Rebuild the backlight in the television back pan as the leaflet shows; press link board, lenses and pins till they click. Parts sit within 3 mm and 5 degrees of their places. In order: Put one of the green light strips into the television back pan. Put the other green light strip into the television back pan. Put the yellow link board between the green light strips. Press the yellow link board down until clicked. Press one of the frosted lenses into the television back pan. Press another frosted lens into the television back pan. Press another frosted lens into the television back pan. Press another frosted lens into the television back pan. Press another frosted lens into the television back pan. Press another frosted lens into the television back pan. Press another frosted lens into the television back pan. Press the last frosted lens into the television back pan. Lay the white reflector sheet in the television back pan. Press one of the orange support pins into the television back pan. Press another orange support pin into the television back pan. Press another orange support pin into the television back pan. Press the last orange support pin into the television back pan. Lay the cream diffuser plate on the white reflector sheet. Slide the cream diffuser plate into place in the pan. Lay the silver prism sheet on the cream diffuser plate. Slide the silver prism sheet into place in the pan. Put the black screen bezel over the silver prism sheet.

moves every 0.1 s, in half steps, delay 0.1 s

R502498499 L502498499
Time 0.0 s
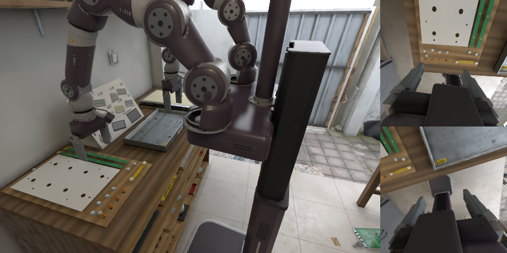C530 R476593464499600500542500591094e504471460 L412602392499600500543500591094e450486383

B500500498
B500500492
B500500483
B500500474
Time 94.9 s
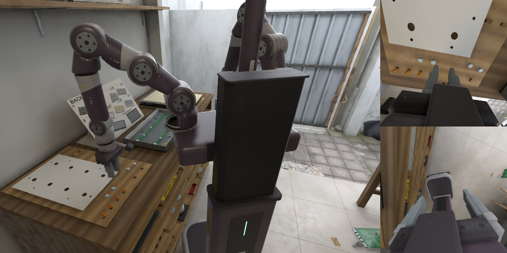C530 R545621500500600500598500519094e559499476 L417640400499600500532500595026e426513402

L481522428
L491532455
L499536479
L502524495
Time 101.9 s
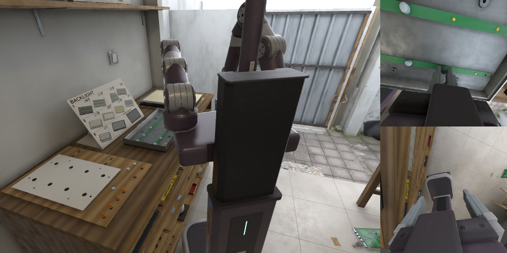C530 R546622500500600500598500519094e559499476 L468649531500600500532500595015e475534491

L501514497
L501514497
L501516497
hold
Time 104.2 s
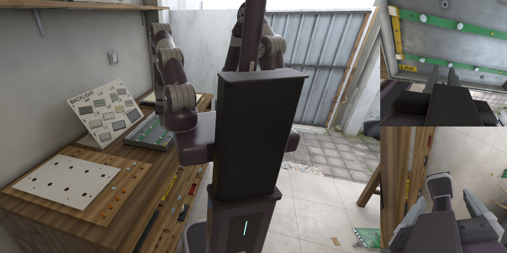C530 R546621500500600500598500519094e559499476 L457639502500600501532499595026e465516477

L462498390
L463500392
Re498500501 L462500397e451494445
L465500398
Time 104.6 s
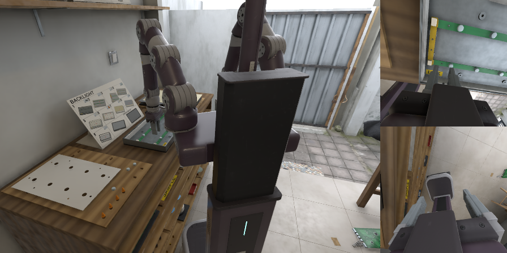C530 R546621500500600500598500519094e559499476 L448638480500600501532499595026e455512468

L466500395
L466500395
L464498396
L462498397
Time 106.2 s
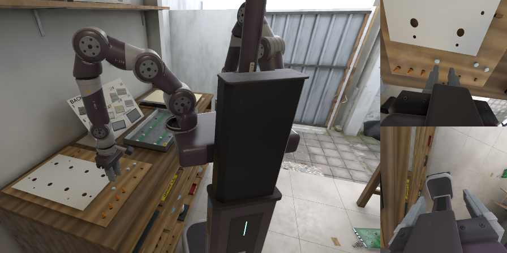C530 R545621500500600500598500519094e559499476 L418643398500600500532500595026e428516401

L495524491
Le522514503
Le526506508
Le526504508
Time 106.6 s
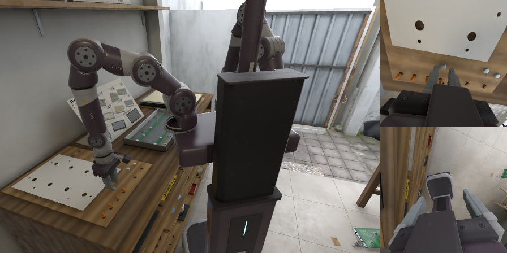C530 R545621500500600500598500519094e559499476 L416648395500600500532500595026e426521398

Le526504508
Le526504508
Le526504508
Le526504508
Le525504506
Le525504506
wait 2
Re498500501 L502512499e503514501
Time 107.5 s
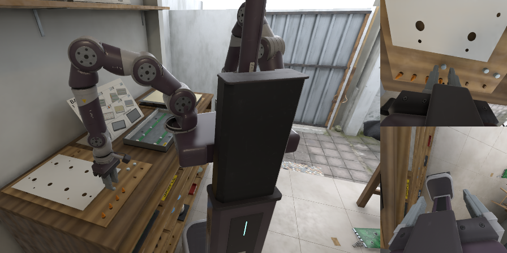C530 R545621500500600500598500519094e559499476 L416648395500600500532500595026e426521398

Re496500501 L502524499e503526501
L503526501e500528500
Re499502498 L503520501e500522500
hold
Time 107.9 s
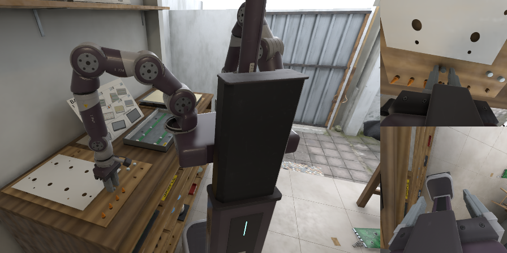C530 R545621500500600501598500519094e559499476 L416652395500600500532500595026e426525398

L502502499
hold
L502498499500500500474
hold
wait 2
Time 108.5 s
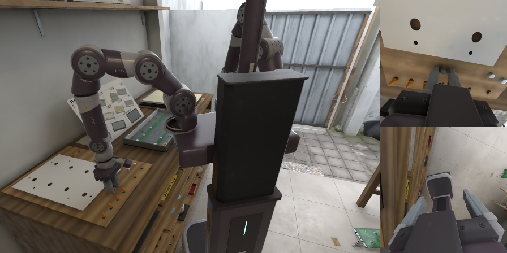C530 R545621500500600501598500519094e559499476 L416653395500600500532500595026e426527398

hold
hold
L503484503
Re498500501 L503456508e510460509
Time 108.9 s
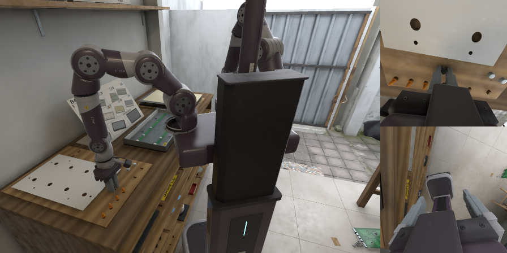C530 R545621500500600501598500519094e559499476 L416653395500600500532500595014e426527398

L505436526e518440528
L513434557500500500500e525438553
L519446585e526450574
L523468602
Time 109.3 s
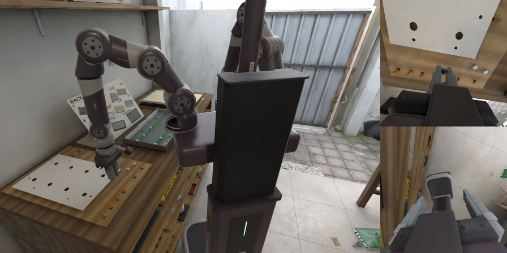C530 R546621500500600501598500519094e558499476 L418641403499600499532501595015e430516404

L523486610
L522494613e512492595
L522494611e523496596
Re501502496 L522492611e534498592
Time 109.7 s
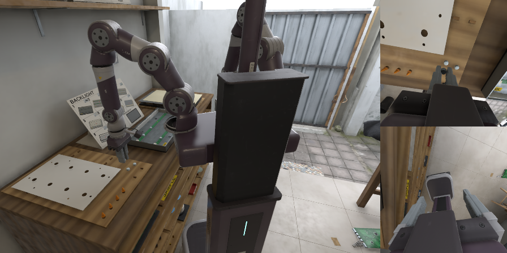C530 R545621500500600501598500519094e558499476 L421638423499600500532500595015e432512422

L520492612e537496589
L520492614e538500584
L520494614500500500500e537502582
Re498500501 L520496614e539506575
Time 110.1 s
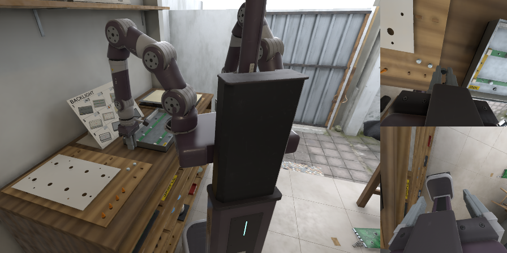C530 R545621500500600501598500519094e559499476 L426637449500600499532501595015e439512440

L523496615e535506570
L525496614e534510569
L523494615e533512565
L522496613e531516559
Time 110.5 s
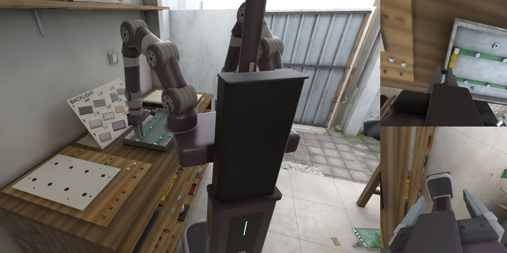C530 R545621500500600501598500519094e558499476 L429637470499600499531501595015e446513455

L522496613e530520557
L523496615e530524555
L523494615e528526552
L522496613e526530550
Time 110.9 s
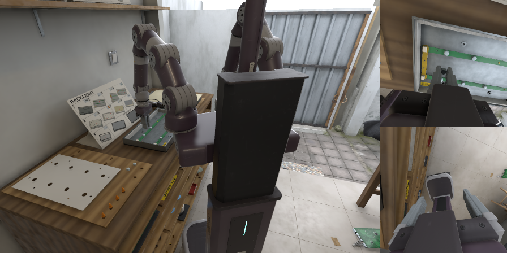C530 R545621500500600501598500519094e558499476 L434636496500600499532501595015e453517467

L522496613e523536549
L523496615e524542551
L522498613
L520502605
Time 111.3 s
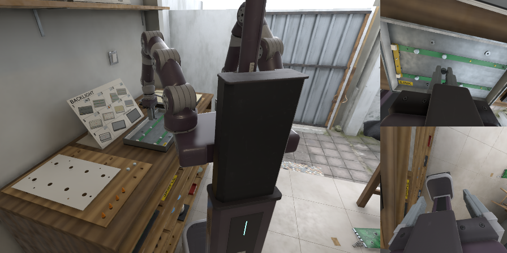C530 R545621500500600501598500519094e558499476 L438635520500600499531501595015e458524478

L517514592
L515528575
L511538551
L507540525
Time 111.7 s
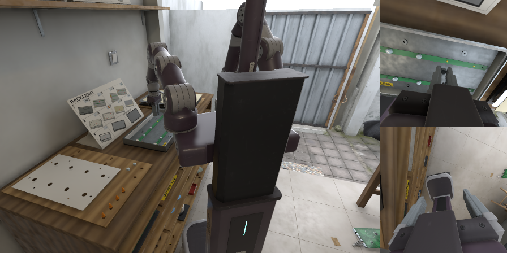C530 R546621500500600501598500519094e558499476 L442639538500600499531501595015e461536487

L505530507
L502514499
hold
hold
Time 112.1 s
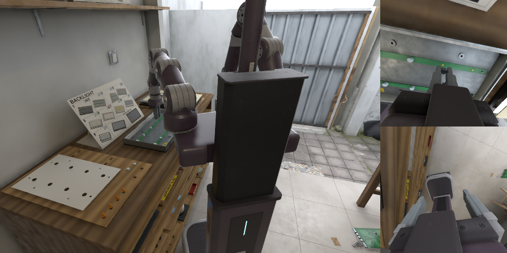C530 R546621500500600500598500519094e558499476 L442644540500600500531500595015e461543489

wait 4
L501512496
L498526494
L498528494
L499522496
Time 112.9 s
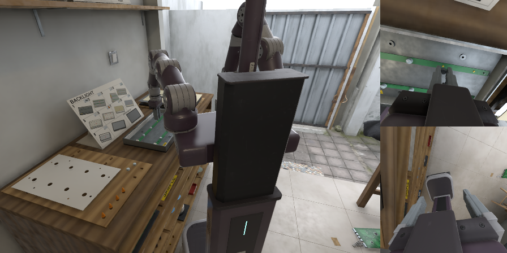C530 R546621500500600500598500519094e558499476 L442647539500600500531500595015e460545489

L502516499
L502514499
L501514497
L501516497
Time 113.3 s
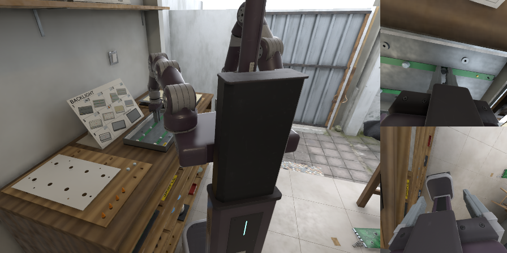C530 R546621500500600500598500519094e558499476 L441651539500600500531500595015e460548490

L501518497
hold
hold
L501510497
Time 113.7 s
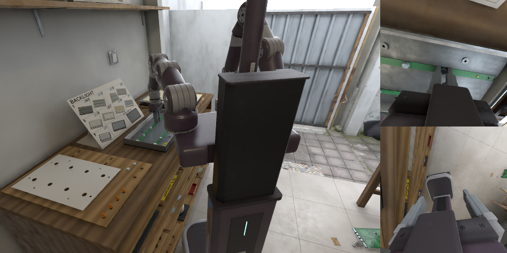C530 R546621500500600501598500519094e558499476 L441652539500600500531500595015e460549490

L501504497500500500511
hold
hold
hold
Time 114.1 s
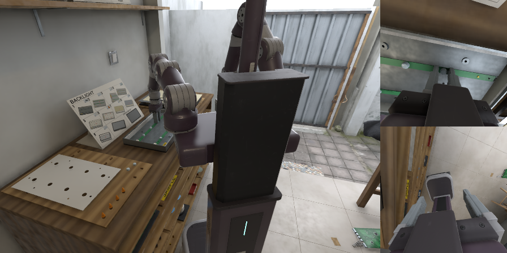C530 R546622500500600500598500519094e558499476 L441652539500600500531500595025e460548490

L503498497
L502476493
L499450484
L494434458
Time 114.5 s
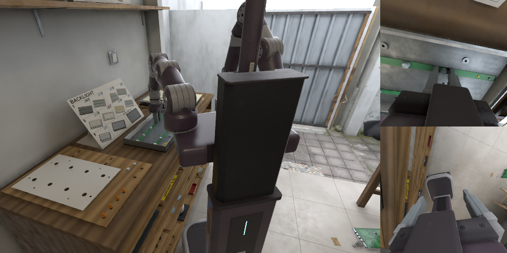C530 R545622500500600500598500519094e558499476 L442651539500600500531500595026e460547490

L492438429
L489458407
L487478396
L485492391
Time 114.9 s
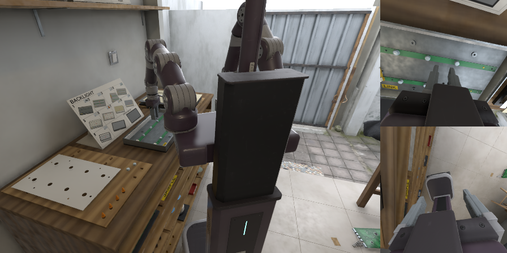C530 R546621500500600500598500519094e558499476 L440639526499600501532499595026e459531482

L485496389
L485496389
L485496391
L485498391
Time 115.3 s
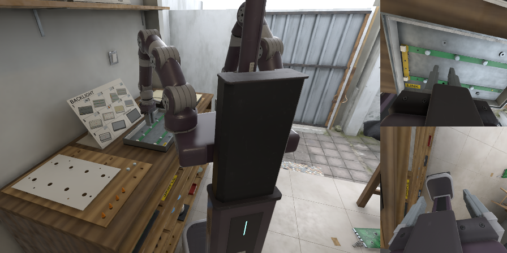C530 R545621500500600500598500519094e558499476 L436639504500600501532499595026e455521473

L485498391
L485498391
L485498391
L485498391
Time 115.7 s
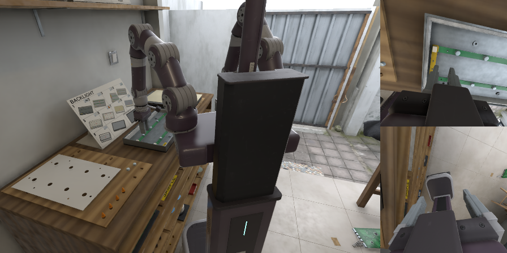C530 R545621500500600500598500519094e558499476 L433639482500600501532499595026e449516462

L485498391
L487496390
L488498392
L486498393
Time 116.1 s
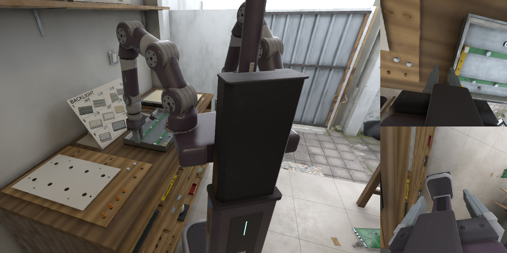C530 R545621500500600500598500519094e558499476 L429638460500600501532499595026e443513450

L485498395
L484500400
L485504408
L486514422
